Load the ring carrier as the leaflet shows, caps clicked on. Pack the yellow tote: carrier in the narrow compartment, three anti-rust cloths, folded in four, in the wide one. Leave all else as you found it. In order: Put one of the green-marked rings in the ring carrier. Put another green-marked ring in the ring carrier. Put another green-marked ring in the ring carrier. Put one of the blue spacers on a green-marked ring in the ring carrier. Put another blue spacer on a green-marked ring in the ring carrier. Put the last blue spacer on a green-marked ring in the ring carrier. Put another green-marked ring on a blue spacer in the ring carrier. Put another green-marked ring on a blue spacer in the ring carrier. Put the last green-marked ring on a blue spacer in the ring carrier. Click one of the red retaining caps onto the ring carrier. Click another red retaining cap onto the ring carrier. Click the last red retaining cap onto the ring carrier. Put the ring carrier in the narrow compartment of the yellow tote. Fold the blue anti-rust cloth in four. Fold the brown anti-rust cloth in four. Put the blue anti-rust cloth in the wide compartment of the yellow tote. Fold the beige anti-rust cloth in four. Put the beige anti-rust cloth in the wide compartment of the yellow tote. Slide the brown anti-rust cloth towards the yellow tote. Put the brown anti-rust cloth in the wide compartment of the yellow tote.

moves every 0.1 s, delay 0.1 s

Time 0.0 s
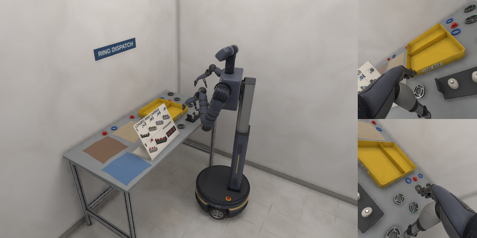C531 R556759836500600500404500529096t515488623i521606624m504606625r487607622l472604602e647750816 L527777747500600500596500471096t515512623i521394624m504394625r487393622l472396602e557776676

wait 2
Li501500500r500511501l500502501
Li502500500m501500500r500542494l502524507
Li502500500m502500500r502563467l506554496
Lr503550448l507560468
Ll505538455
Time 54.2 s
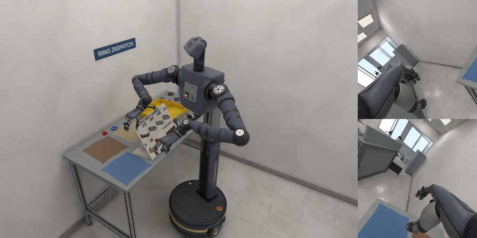C531 R420735602478594474439466428072t515504625i524591626m507590626r490540566l479539560e421694711 L475735536471594483582534547050t515486625i524420625m506421626r490459566l478460559e583694518

B534500500
B524500500
B514500500
B506500499
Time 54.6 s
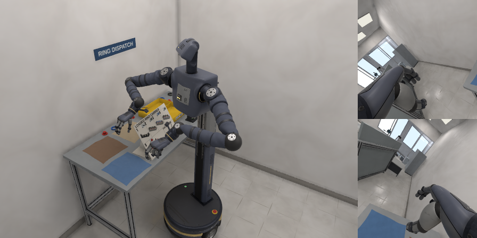C531 R410735593478594474439466428072t515504625i524591626m507590626r490540566l479539560e410694701 L465735528471594483582534547050t515486625i524420625m506421626r490459566l478460559e571694508

B503500494
B503500487
B507500478
R498501500 L497501500 B510500470
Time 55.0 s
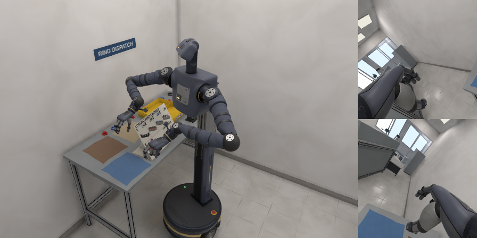C531 R409735596477594474438466430072t515504625i524591626m507590626r490540566l479539560e409694702 L462734529470594484583534545050t515486625i524420625m506421626r490459566l478460559e567694506

B513499462
B515499455
B518499449
B520499443
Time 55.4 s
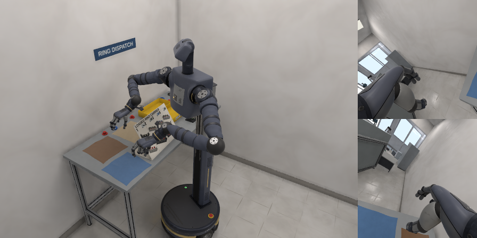C531 R399735607475594477429466438072t515504625i524591626m507590626r490540566l479539560e413694712 L443735535468594488587534535050t515486625i524420625m506421626r490459566l478460559e548694500

R500500501 B522499437
B524498431
R499501501 L498500501 B526498427
B527498424
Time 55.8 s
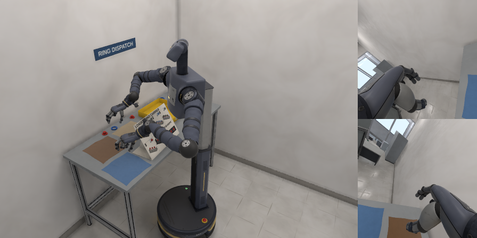C531 R388735628470594483419466453072t515504625i524591626m507590626r490540566l479539560e421694727 L417735548466594494592534517050t515486625i524420625m506421626r490459566l478460559e514694494

B528498422
B528498418
R501499501 B529498417
B529497416
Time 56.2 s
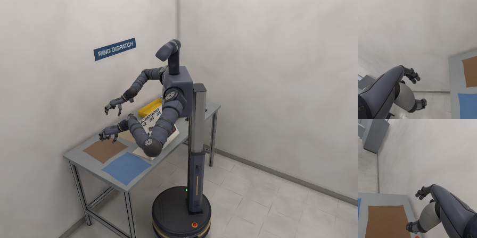C531 R379735656467594490410466474072t515504625i524591626m507590626r490540566l479539560e435694745 L388735572466594502594534494050t515486625i524420625m506421626r490459566l478460559e470694496

B529497417
B528497419
R500500501 B528498422
B527498424
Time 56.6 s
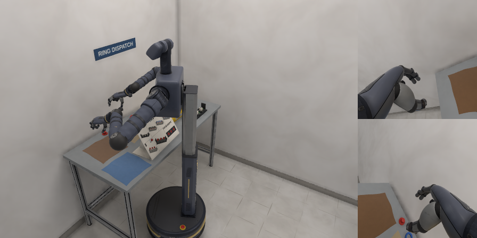C531 R377735687466594499406466497072t515504625i524591626m507590626r490540566l479539560e454694759 L365735603468594511589534471050t515486625i524420625m506421626r490459566l478460559e426694509

B526498427
B524498430
B523498436
L501500500 B521498442
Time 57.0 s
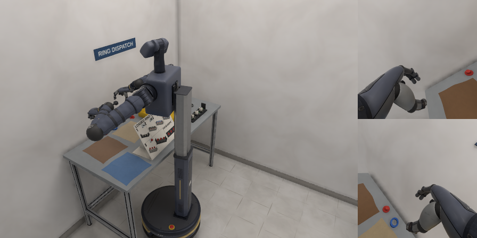C531 R382735713467594506408466517072t515504625i524591626m507590626r490540566l479539560e473694767 L352735634471594517581534452050t515486625i524420625m506421626r490459566l478460559e390694529

B518498448
B515499455
R501499498 L501499498 B513499462
B511499468
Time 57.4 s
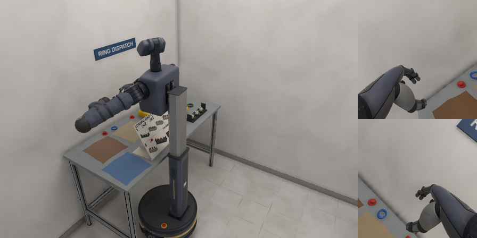C531 R389735731468594511411466531072t515504625i524591626m507590626r490540566l479539560e487694770 L347735656474594521573534441050t515486625i524420625m506421626r490459566l478460559e368694549

B508499475
R499500499 L500500499 B505499484
L500500498 B502499492
hold
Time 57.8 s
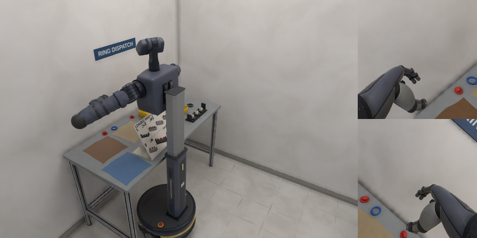C531 R392735737469594513413466536072t515504625i524591626m507590626r490540566l479539560e494694771 L346735666475594523569534436050t515486625i524420625m506421626r490459566l478460559e359694559

hold
hold
hold
hold
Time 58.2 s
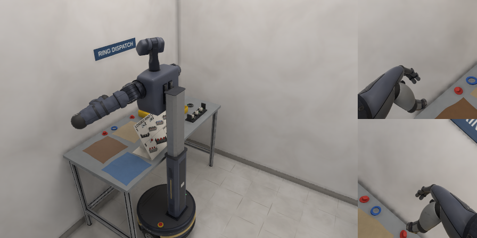C531 R392735737469594513413466537072t515504625i524591626m507590626r490540566l479539560e494694770 L346735665475594523569534436050t515486625i524420625m506421626r490459566l478460559e358694559

R497504500499502499500 B500500500
R493509497499505499500
R487515495498508498500
R482520494496511497500
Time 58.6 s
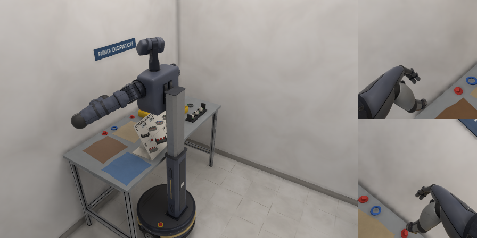C531 R391738736470595513415467541072t515504625i524591626m507590626r490540566l479539560e491696770 L347735666475594523569534436050t515486625i524420625m506421626r490459566l478460559e358694559

R478525494496514496500
R476528493496515495500
R476530493495516495500e460522482
R476529493495516495500e462520480
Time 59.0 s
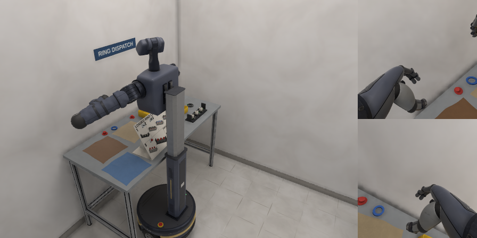C531 R381749734479597512424476560072t515504625i524591626m507590626r490540566l479539560e476706765 L346735666475594523569534436050t515486625i524420625m506421626r490459566l478460559e358694559

R476529493495516496500e463519477
R476529492495516496500
R476529493495516495500
R476529493496515495500
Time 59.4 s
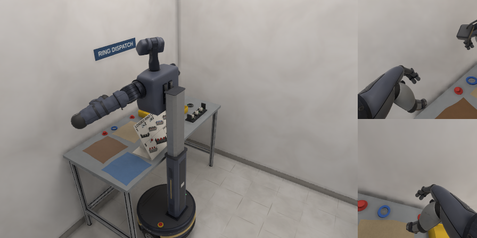C531 R371762730489599508439487578072t515504625i524591626m507590626r490540566l479539560e461715755 L346735666475594523569534436050t515486625i524420625m506421626r490459566l478460559e358694559

R476529494496515496500
R477530494495516496500
R480531495495515496500
R482534496496513496500e475505471
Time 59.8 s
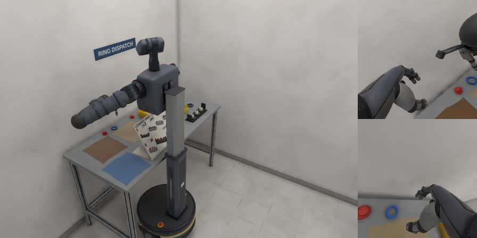C531 R361775728497600502458497591072t515504625i524591626m507590626r490540566l479539560e447721742 L346735666475594523569534436050t515486625i524420625m506421626r490459566l478460559e358694559

R486540499498508498500e481505474
R488545501e487507475
R493545502e492508477
R496538503e493507480
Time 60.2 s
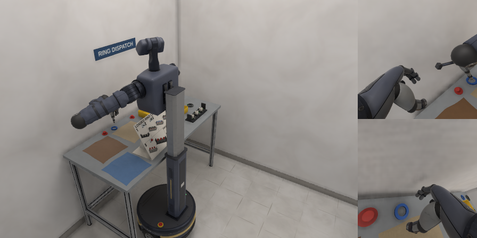C531 R355793727501600499468501595072t515503625i524591626m507590626r490540566l479539560e439723729 L346735666475594523569534436050t515486625i524420625m506421626r490459566l478460559e358694559

R498528502e495505485
R499519501
R499509501
hold
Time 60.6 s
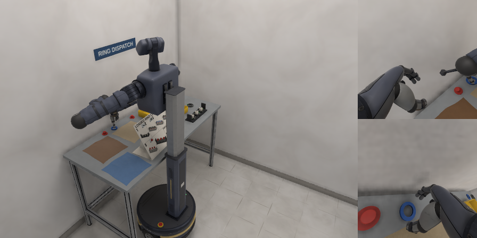C531 R354804728500600499467501595072t515503625i524591626m507590626r490540566l479539560e436726722 L346735666475594523569534436050t515486625i524420625m506421626r490459566l478460559e358694559

hold
hold
R500504500
R500508500501500500500
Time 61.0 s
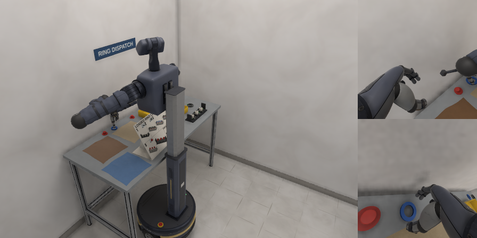C531 R354804728500600500467500594072t515503625i524591626m507590626r490540566l479539560e436726722 L346735666475594523569534436050t515486625i524420625m506421626r490459566l478460559e358694559

R500512500
R500514499501500501500e494500491
R500513499501500501500e494498492
R500509501e494498494
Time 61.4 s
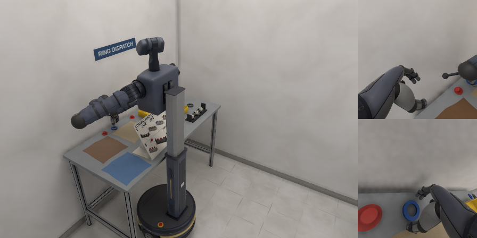C531 R354810727499600501467499594072t515503625i524591626m507590626r490540566l479539560e434726718 L346735666475594523569534436050t515486625i524420625m506421626r490459566l478460559e358694559

R500504500501501500500e497499496
R500501500e499500499
Re500499500
hold
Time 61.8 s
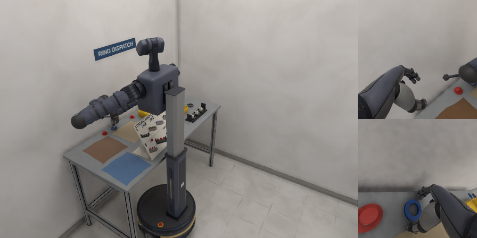C531 R354812728499600502468498595072t515503625i524591626m507590626r490540566l479539560e433726716 L346735666475594523569534436050t515486625i524420625m506421626r490459566l478460559e358694559

hold
R500501500
R500502500500499500500
R500502500
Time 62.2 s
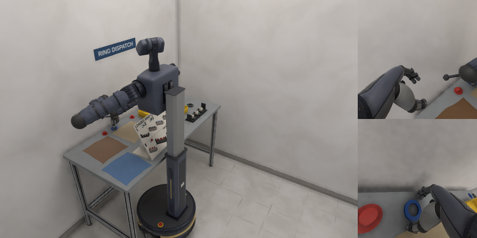C531 R354812728499600502468498595072t515503625i524591626m507590626r490540566l479539560e433725716 L346735666475594523569534436050t515486625i524420625m506421626r490459566l478460559e358694559

R500502500
R500502500
hold
R500501500
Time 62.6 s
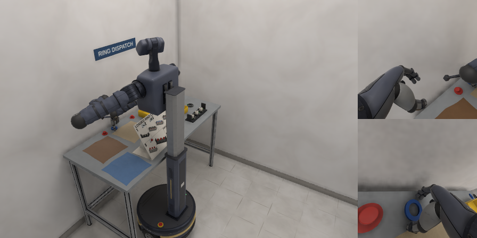C531 R354813728499600502467498594072t515503625i524591626m507590626r490540566l479539560e432725715 L346735666475594523569534436050t515486625i524420625m506421626r490459566l478460559e358694559

R500502499
hold
R501503500
hold
R500500500
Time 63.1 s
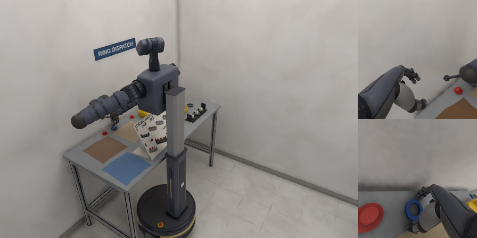C531 R354813728499600502467498594071t515504625i524591626m507590626r490540566l479539560e432725715 L346735666475594523569534436050t515486625i524420625m506421626r490459566l478460559e358694559

hold
hold
hold
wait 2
Rt500504500i500497500m500495500
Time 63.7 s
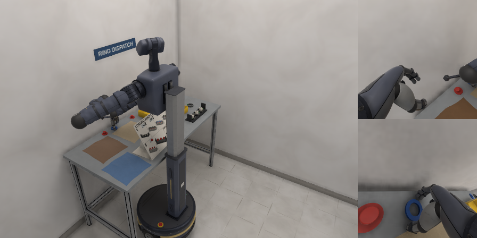C531 R354813728499600502467498594072t515503625i524591626m507590626r490540566l479539560e432725715 L346735666475594523569534436050t515486625i524420625m506421626r490459566l478460559e358694559

R501500500t500511500i500490500m500488500
Ri500490500m500488500
Rt500510500i500490500m500495500
Rt500498500i500496500m500499500
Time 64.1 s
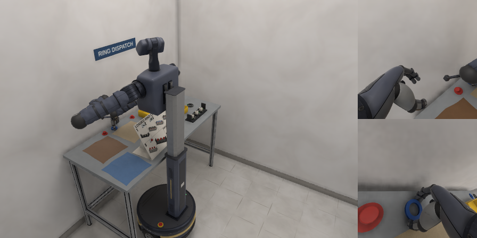C531 R354813728499600502467498594054t515511625i524581626m507579626r490540566l479539560e432725715 L346735666475594523569534436050t515486625i524420625m506421626r490459566l478460559e358694559

Rt500501499i500500499m500497499r500500499
Rt500507499i499498499m500494498r500500497l500500498
Rt501514498i499495499m499493498l501500497
Rt501514499r500500497
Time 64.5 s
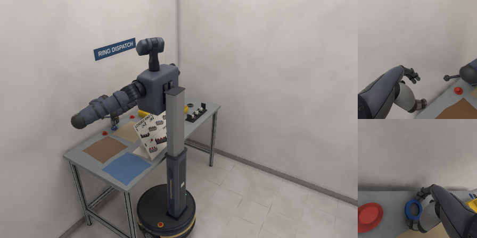C531 R354813728499600502467498594052t515511624i523579625m507578625r490540565l479539558e432725715 L346735666475594523569534436050t515486625i524420625m506421626r490459566l478460559e358694559

Rt501516499i500492500m500491499r500500497l501501497
Rt500515499r500500497
Ri500492499r500500497l500500498
Ri499493499r500500497l500500498
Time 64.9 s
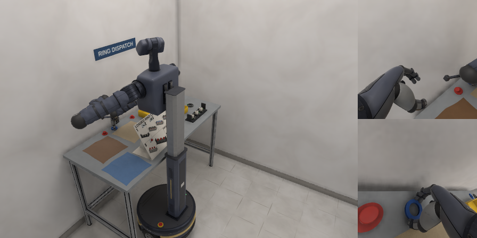C531 R354813728499600502467498594050t515512624i524578626m506577625r490540561l479540555e432725715 L346735666475594523569534436050t515486625i524420625m506421626r490459566l478460559e358694559

hold
R500498500r500501497l500501498
R500495500
R500494500
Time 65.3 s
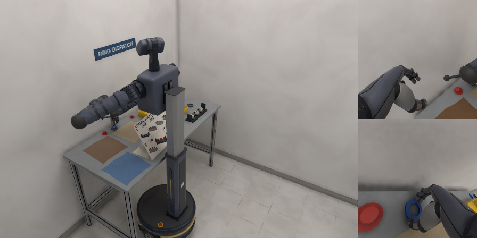C531 R354812727499600502467498594048t515513624i524576625m507576625r490541558l479541553e433725716 L346735666475594523569534436050t515486625i524420625m506421626r490459566l478460559e358694559

R501495501t500511499i500498500r499501499l500501499
R500494501t500508499i500499500m500494498
R500494500t500505500i500501500m500495499r500502499
Rt500503500m500496499r500501500
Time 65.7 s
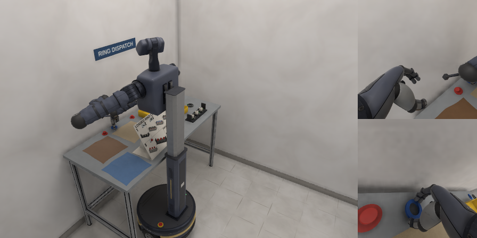C531 R354810728499600502467498594046t515515624i523575625m507577626r490542557l478542551e433725718 L346735666475594523569534436050t515486625i524420625m506421626r490459566l478460559e358694559

R500499500t500502500i500502500r500500502l501499501
Rt500501500m500497499r500499503l501499503
Rr500499503
Rt500504500i500499500m500495499r500500503l500499502
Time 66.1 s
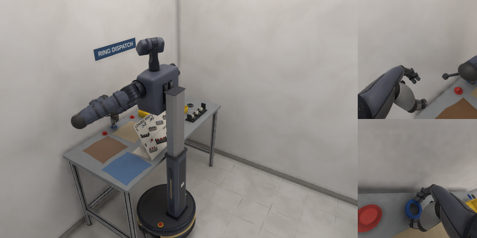C531 R354809728499600502467498594048t515514625i523577625m507577626r490541559l479541553e434725719 L346735666475594523569534436050t515486625i524420625m506421626r490459566l478460559e358694559

R500502500t500509499i500497500m500494499r500501500l500500499
R500504500t500511498i500496499m500493498r500501498
R500505499t500510499l500501498
R500504500i500496500m500491498r500501497l500501498
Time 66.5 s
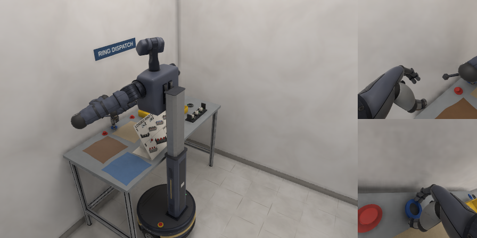C531 R354810728499600502467498594046t515515624i524575625m507577626r490542559l479541553e433725718 L346735666475594523569534436050t515486625i524420625m506421626r490459566l478460559e358694559

R500503500t500507499i500497500m500492498
Rt500505500i500498500m500495499r500500499
Rt500502500i500500499m500499500r500499501l500500501
Rt500499500i500502500m500501500
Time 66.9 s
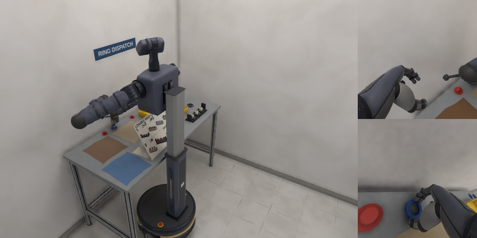C531 R354812727499600502467498594047t515514624i524574625m507577626r490543557l478541551e433725716 L346735666475594523569534436050t515486625i524420625m506421626r490459566l478460559e358694559

Rt500498500i500503500m500503500r500500501
Rt500497500i500504500m500504500
Rt500495500i500506500m500507500r500500501l500499501
Rt500493500i500510500m500509499r500500503l501498503
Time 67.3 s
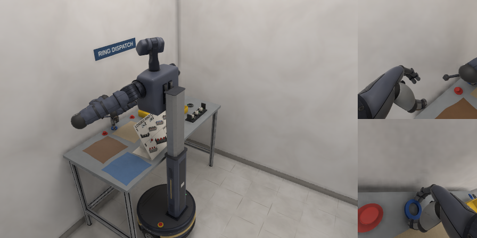C531 R354812728499600502467498594053t515512624i524578625m507581626r490542558l478541552e433725716 L346735666475594523569534436050t515486625i524420625m506421626r490459566l478460559e358694559

Rr499500504l500499502
Rl501498503
Ri500502500r500500502l501499503
Rr500500502l501499503
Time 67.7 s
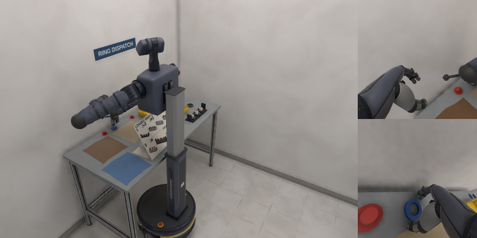C531 R354812728499600502467498594067t514506625i524587625m507589625r490542562l478539556e433725716 L346735666475594523569534436050t515486625i524420625m506421626r490459566l478460559e358694559

Rm499500500r500500502
Rl500500502
Rr500499501
hold
R500501500r500499501
R500503501498500500500
R500506501r500499501
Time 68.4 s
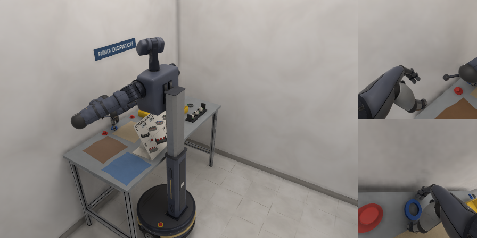C531 R354812728499600502467498594068t514505624i524588625m506589625r490541565l479538559e433725716 L346735666475594523569534436050t515486625i524420625m506421626r490459566l478460559e358694559

R500507501498501500500
R500506500
R501506500t501500500
R501505499500500499500m501500501
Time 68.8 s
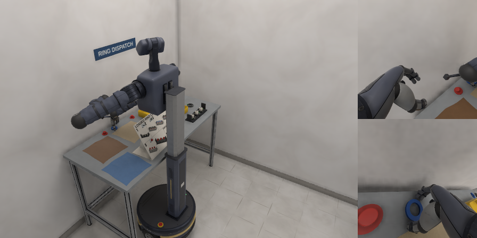C531 R354813728499600500468500595068t514505624i524588625m506588625r490540566l479539559e432725715 L347735665475594523569534436050t515486625i524420625m506421626r490459566l478460559e358694559

R501504499
Rt502501500
R501504500
Rt502501500
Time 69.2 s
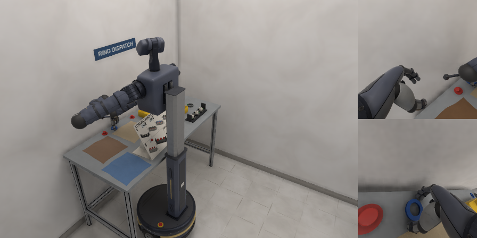C531 R354813728500600500468500595068t514505624i524588625m506588625r490540566l479539559e432725714 L347735666475594523569534436050t515486625i524420625m506421626r490459566l478460559e358694559

Rm501500501
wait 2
Rt501506500i500494500m500495501
R500503499t500513500i500487500m500488500
Rt500513500i500487500
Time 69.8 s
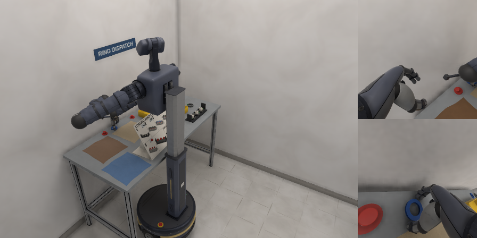C531 R354813728500600500468500595067t515505624i524587625m506588625r490540566l479539559e432725714 L347735665475594523569534436050t515486625i524420625m506421626r490459566l478460559e358694559

R501503499t500512500i500493500m500488500
Rt501502500i499500500m500502500
R502502501t501507500i499498500m500501500r500500499l500501499
Rt502511499i499495499m500499499r500500497l501500497
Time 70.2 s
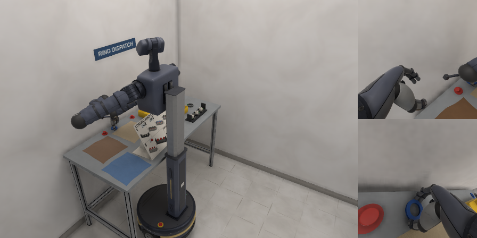C531 R354813728500600500468500595052t514512624i524578625m507579625r490540566l479539559e432725714 L346735665475594523569534436050t515486625i524420625m506421626r490459566l478460559e358694559

R501503501t501511499m500497499l501501497
R501503501500500500500t501512499i499492499m500495499r500500497
Rr500500497l501501498
Rt501513499l500500498
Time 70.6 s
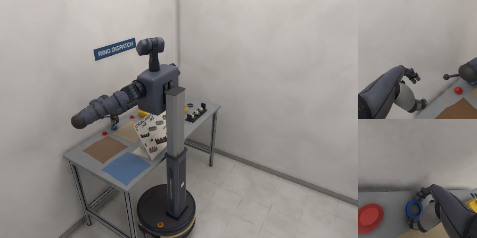C531 R354813728500600500468500595051t515513624i524578625m506580625r490540563l479539556e432725715 L347735665475594523569534436050t515486625i524420625m506421626r490459566l478460559e358694559

Rr500500497l500500498
hold
R501502500r500501497l500501498
R501501500
R501499501
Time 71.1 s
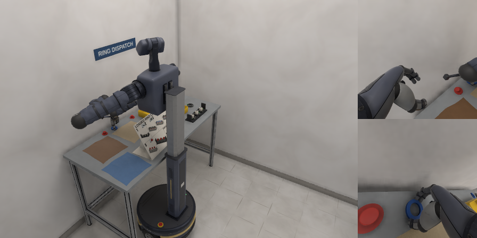C531 R354813728500600499468500595051t515513624i524578625m506579625r490541558l479540553e432725715 L346735665475594523569534436050t515486625i524420625m506421626r490459566l478460559e358694559

R501498501r500501498l500501498
R501496500
R500495499
R500496500r500501499
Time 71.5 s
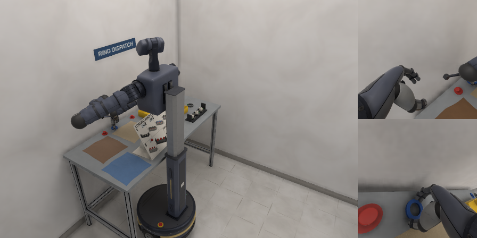C531 R354812728500600500468500595050t515513624i524578625m506579625r490542556l478541551e433725716 L346735666475594523569534436050t515486625i524420625m506421626r490459566l478460559e358694559

hold
hold
R500499500 L500501501t500499500i500501500m500501500
R500496500 L499504504499498499500t500497500m500502500
R501492501e501496509 L499509508499496498500t500491499i500504500m500504499r500500499l501500499
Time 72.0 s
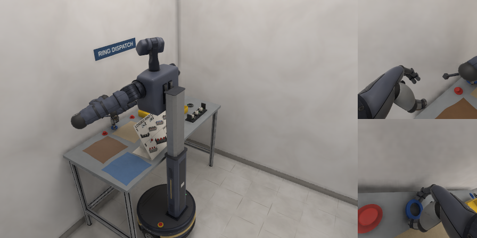C531 R354811728500600500468500595050t515513624i524578625m506579625r490542556l478541551e433725717 L346735666475594523569534436050t515486625i524420625m506421626r490459566l478460559e358694559

R501487501e503495514 L498516516498493496500t500497500i500501500m500502500r500501500l501501500
R503483502 L496523522497490495500t500492499i500505500m500505499r500500499l500500499
R510485505500496500500 L494528527497487493500t500503500i500501500m500499500r500500501l500500501
R517487509500492500500 L494531530497486493500
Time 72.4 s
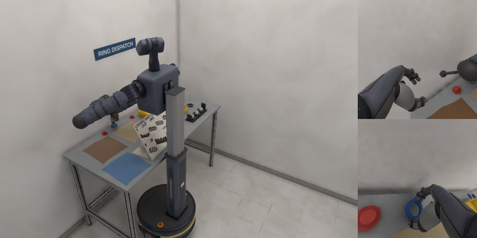C531 R355806728500600500468500595050t515513624i524578625m506579625r490542556l478541551e435724722 L345741671478596518577528443041t515480624i524423625m506425625r490460565l479461559e356700569

R525491511499490500500 L494532531496485493500
R530493512499489500500 L494532531496485493500e502519549
R532494513500488499500 L494532530496485492500
R531494513500488499500 L494532530496486492500
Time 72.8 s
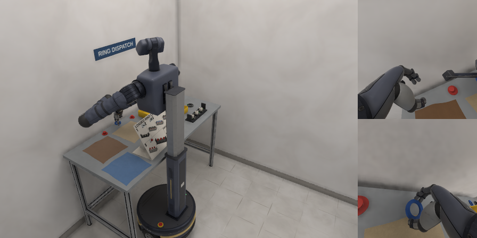C531 R364801732499600500455500589050t515513624i524578625m506579625r490542556l478541551e447724737 L342756684486599509590516460044t515483624i524424625m506423625r490460566l479461560e356710590

R530494512500488500500e532490530 L494533528496486493500
R530494512500488500500 L494535527497485494500
R530493513500488500500 L495537524498487495500
R531494513499488500500 L496541521499489497500
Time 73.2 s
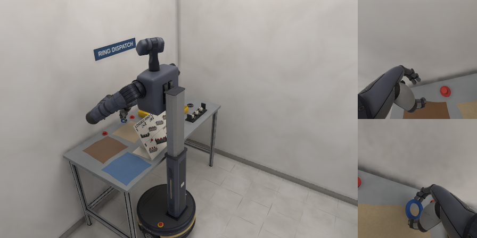C531 R377799738500600500440499580050t515513624i524578625m506579625r490542556l478541551e461721750 L340770696497600501598503480044t515483624i524424625m506423625r490460566l479461560e361717609

R529494512499488499500 L497545516500490499500e520511531
R527495511500489499500 L499547512500491500500e521510529
R522495510500491500500 L499543509500492501500e521510526
R518497508500493500500 L499538507501494501500e520509524
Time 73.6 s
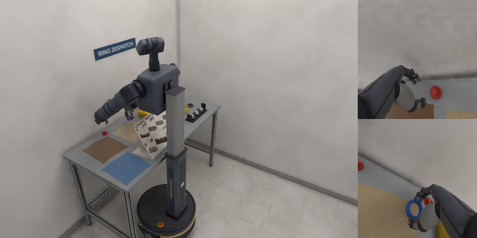C531 R390796743500600500427500568050t515513624i524578625m506579625r490542556l478541551e475715759 L339789704501600499600499496044t515483624i524424625m506423625r490460566l479461560e370722624

R512497505500496500500 L499527506501495501500
R508498503500497500500 L499517504
R504499501 L499508501500499500500
hold
